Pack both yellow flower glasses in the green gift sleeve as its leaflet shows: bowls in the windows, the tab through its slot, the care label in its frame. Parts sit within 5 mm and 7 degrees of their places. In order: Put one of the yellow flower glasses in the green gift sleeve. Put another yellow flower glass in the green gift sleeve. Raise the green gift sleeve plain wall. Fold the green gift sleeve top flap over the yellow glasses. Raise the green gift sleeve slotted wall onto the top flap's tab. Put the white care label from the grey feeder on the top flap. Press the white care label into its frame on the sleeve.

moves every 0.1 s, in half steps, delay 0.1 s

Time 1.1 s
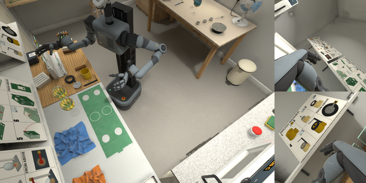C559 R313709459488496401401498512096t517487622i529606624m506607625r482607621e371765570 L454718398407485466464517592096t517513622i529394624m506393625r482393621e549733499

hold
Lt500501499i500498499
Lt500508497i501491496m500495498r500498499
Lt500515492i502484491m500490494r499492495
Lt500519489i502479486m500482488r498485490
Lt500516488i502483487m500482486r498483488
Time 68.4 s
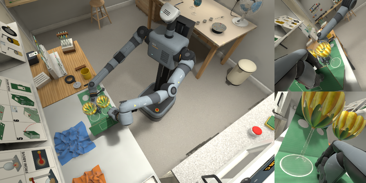C559 R417791371529581449496448415000t524544580i524549624m506544575r487540567e457739478 L460742341490599504577511437000t515459621i524448624m506455564r486457556e550709374

Ri500502500 L492506506t500499500i500501500
Ri500502500 L489504506t500501500i500499500
Ri500502500 L489504506t500501500i500499500
L486500511504502502500t500501500i500499500
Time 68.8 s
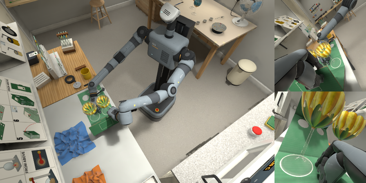C559 R417791371529581449496448415000t524544580i524549624m506544575r487540567e457739478 L459742342490599505576511436000t514462621i524446624m506455564r486457556e549709375

L482494519506502505500t500501500i500498500
L476488531509500508500t501510501i501488500m500501504r500501504
L470484540510500510500t502519501i502482500m500501507r500502506
Ri500503500 L467482546511500511500t503526501i502481501m500501507r500502507
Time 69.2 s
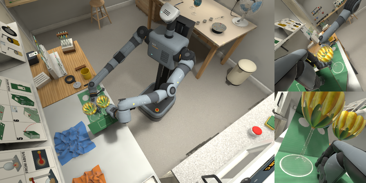C559 R417791371529581449496448415000t524544580i524549624m506544575r487540567e457739478 L456739347486599509576516437005t514469622i525439624m506456566r487458559e549710375

Ri500503500 L467484548513500513500t504523500m500500506r500501505
Ri500503500 L468486550513500513500t504516499m500500504r500500504
Ri500503500 L468488550514500515500i500498500
Ri500503500 L468490550514502515500t503501500m500500502r500500502
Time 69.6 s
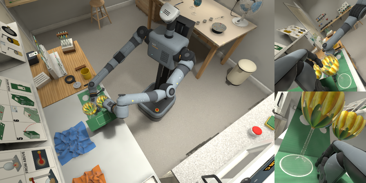C559 R417791371529581449496448415000t524544580i524549624m506544575r487540567e457739478 L449735358477596517574528439040t517497622i526423625m506457574r487460565e549714377

Ri500503500 L466494551513500513500t503496501
Ri500503500 L465496550513500513500t502493501e500520510
Ri500503500 L467500548514500515500t501492501
L470502546514500515500t500492501
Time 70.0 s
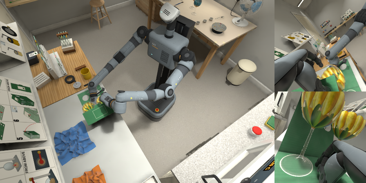C559 R417791371529581449496448415000t524544580i524549625m506544575r487540567e457739478 L441733371468591526570542442037t519493623i526423625m506457575r487460567e548720379

L470504546515500516500t499493500
L472504542514500515500t499494500
L475506537511500514500
L479508529510500513500t498498500
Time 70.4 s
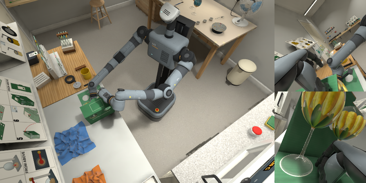C559 R417791371529581449496448415000t524544580i524549624m506544575r487540567e457739478 L435732379460585534565552445029t519485623i526423625m506457575r487460567e547724382

L484508522509500508500
L490506513506500505500
Lt498502501
hold
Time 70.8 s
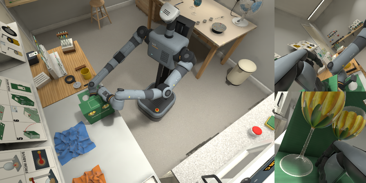C559 R417791371529581449496448415000t524544580i524549624m506544575r487540567e457739478 L432733384455581538562559448027t517483623i526423625m506457575r487460567e546728385

Lt499503501
Lt499504500
hold
Lt499504500
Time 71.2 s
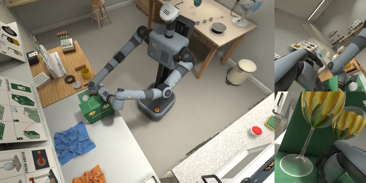C559 R417791371529581449496448415000t524544580i524549624m506544575r487540567e457739478 L433733384455581538562559448028t517485624i526423625m506457575r487460567e546728385

hold
hold
Lt500503500
R500506503
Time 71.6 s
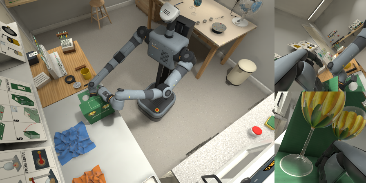C559 R417791371529581449496448415000t524544580i524549624m506544575r487540567e457739478 L433733384455581538562559448029t516486624i526423625m506457575r487460567e546728385

R494498509 Lt500503499
R488488517
R482478526i500502500 Lt500503500
R478470534i500499500
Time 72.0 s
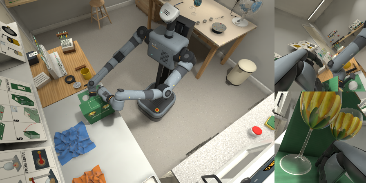C559 R415789374529581450496449414000t524544580i524549624m506544575r487540567e456740483 L432733384455581538562559448030t517486623i526423625m506457575r487460567e546728385

R469462549i500498499
R461458558
R461456560503500500500
R466460554i500498500
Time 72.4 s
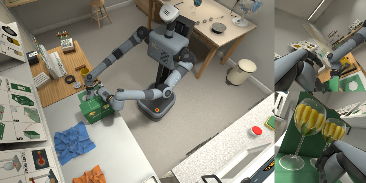C559 R408780385528582450496449414000t524544580i523547623m506544575r487540567e451740494 L432733384455581538562559448031t517487623i526423625m506457575r487460567e546728385

R473470541
R484482525
R491492512i500501500 Lt500501500
R497498502
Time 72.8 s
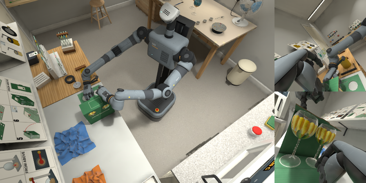C559 R404776392528582451496450414000t524544580i523546623m506544575r487540567e450739499 L432733384455581538562559448031t517487623i526423625m506457575r487460567e546728385

hold
Ri500498500
hold
Ri500499500
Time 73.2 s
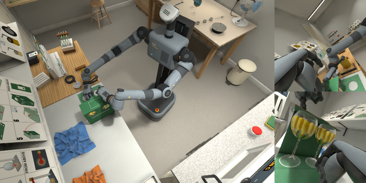C559 R404775392529582451496450414000t524544580i523546623m506544575r487540567e450739499 L432733384455581538562559448031t517487623i526423625m506457575r487460567e546728385

hold
R500502500i500501500 Lt500501500
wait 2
Ri500501501
Rt500501503i500505502 Lt499501501
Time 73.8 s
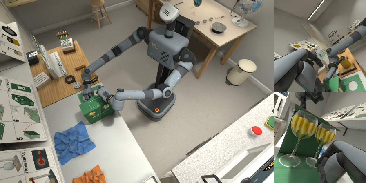C559 R404776392529582451496450414000t523543581i523547624m506544575r487540567e450739499 L432733384455581538562559448030t517486623i526423625m506457575r487460567e546728385

Rt499498518i502520505
Rt496480537i503537504
Rt494451537i504545499
Rt495448521i504538495
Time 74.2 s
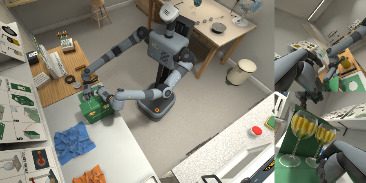C559 R404776392529582451496450414000t522540601i525567628m506544575r487540567e450739499 L432733384455581538562559448030t517486624i526423625m506457575r487460567e546728385

Rt498466505 Lt500501499
Rt499486499
Rt500494499
hold
